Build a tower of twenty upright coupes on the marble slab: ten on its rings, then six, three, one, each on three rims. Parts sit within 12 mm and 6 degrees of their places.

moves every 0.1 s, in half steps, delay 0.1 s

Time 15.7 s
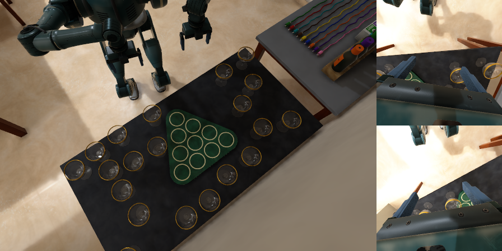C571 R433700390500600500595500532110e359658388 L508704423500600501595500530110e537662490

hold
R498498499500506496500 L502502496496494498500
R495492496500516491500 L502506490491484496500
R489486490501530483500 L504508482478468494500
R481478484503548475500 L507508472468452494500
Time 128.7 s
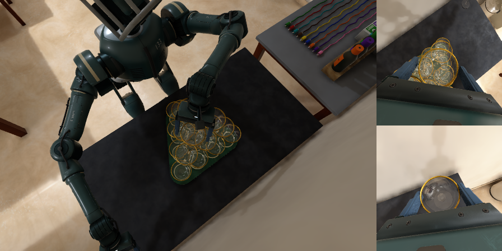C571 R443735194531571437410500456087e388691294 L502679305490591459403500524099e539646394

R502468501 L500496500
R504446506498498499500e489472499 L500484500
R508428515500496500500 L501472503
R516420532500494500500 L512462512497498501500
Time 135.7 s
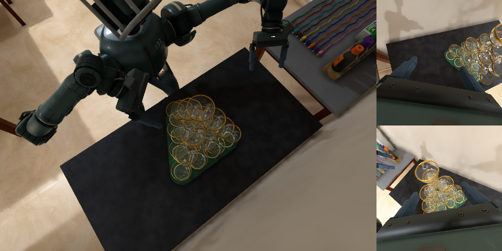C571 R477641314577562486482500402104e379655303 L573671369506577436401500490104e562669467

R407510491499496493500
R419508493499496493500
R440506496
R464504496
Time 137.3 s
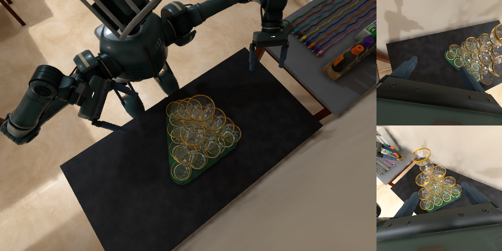C571 R457643312581558487484500401104e362665306 L573671369506577436401500490104e562669467

done
